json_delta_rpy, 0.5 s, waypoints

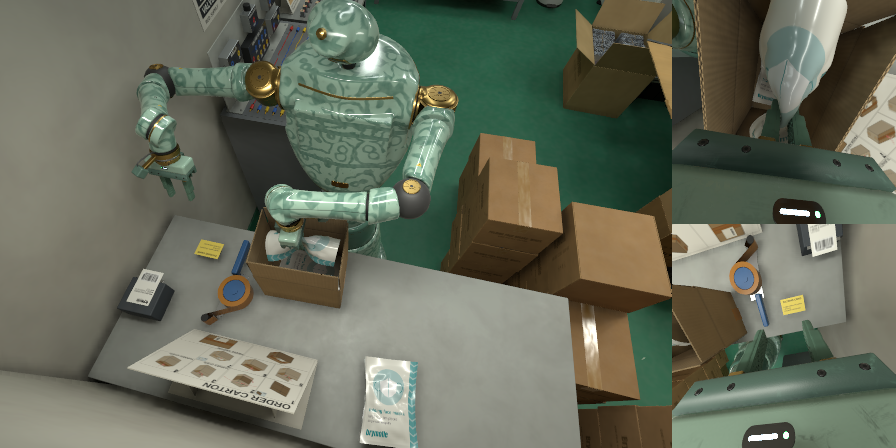R 378 -403 355, 26 0 -96, 0 -100 0, 50. L 412 -54 269, -1 8 -100, 100 7 -1, 11. Base. Camera 801 159 1148, -47 -13 -87, -23 97 -2

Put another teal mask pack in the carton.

{"right": {"position": {"x": -0.2, "y": -0.5, "z": -0.1}}, "left": {"position": {"x": 0.8, "y": -0.4, "z": -121.5}, "rotation": {"roll": -0.1, "pitch": -0.2, "yaw": 0.0}, "grip": 0.06}, "base": {"forward": 0.0, "left": -0.1, "turn_left": 0.0}}
